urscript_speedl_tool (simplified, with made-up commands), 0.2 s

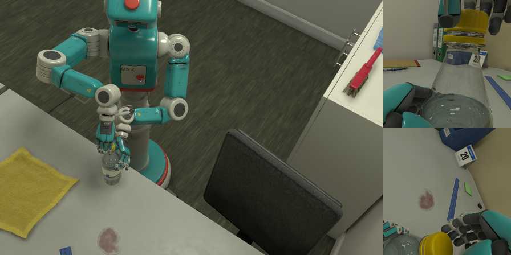R -126 1079 718, 0 100 0, -1 0 -100, 41, tips 10 5 82, 14 56 83, 2 56 82, -8 56 80, -18 58 72. L -123 1168 709, -52 47 -71, -73 18 66, 49, tips 12 7 81, 14 -53 83, 3 -52 84, -8 -51 81, -20 -71 66. Camera 2029, 9 80 60, 99 -11 0

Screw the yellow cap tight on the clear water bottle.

right: speedl(in_tool([-0.002, 0.000, -0.003, 0.02, -0.04, -2.03]), a=5)
right: rq_move(92)
right: set_thumb([0.000, 0.000, 0.000])
right: set_index([0.000, 0.000, 0.000])
right: set_middle([0.000, 0.000, 0.000])
right: set_ring([0.000, 0.000, 0.000])
right: set_little([0.000, 0.000, 0.000])
left: speedl(in_tool([0.001, 0.001, 0.001, 0.00, 0.00, 0.00]), a=5)
left: rq_move(118)
left: set_thumb([0.000, 0.000, 0.000])
left: set_index([0.000, 0.000, 0.000])
left: set_middle([0.000, 0.000, 0.000])
left: set_ring([0.000, 0.000, 0.000])
left: set_little([0.000, 0.000, 0.000])
